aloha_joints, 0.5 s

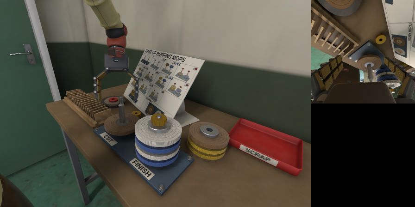R joints 1 23 41 68 -10 73 -16, 563 -55 96, -42 -16 -89, 34 -94 1, 132. Torso joints 246. Base. Camera 87 -328 344, 87 21 -44, 25 -97 4
[0.016, 0.409, 0.711, 1.182, -0.177, 1.280, -0.277, 1.00, 0.246, 0.000, 0.000, 0.000]

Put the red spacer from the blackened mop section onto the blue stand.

[-0.012, 0.424, 0.701, 1.101, 0.045, 1.048, 0.229, 1.00, 0.247, 0.000, 0.000, 0.000]
